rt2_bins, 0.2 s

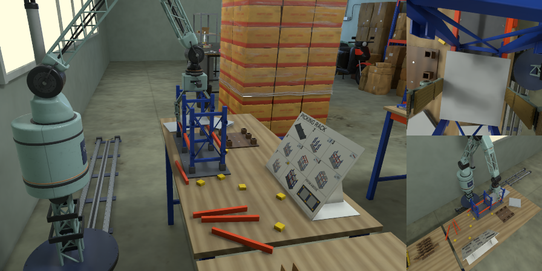R 704 5 147, 0 0 -100, -100 9 0, 151. Base. Camera 294 -1469 658, 28 89 -37, 96 -29 1

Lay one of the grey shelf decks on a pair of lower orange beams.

0 128 128 120 128 128 128 52 128 128 128
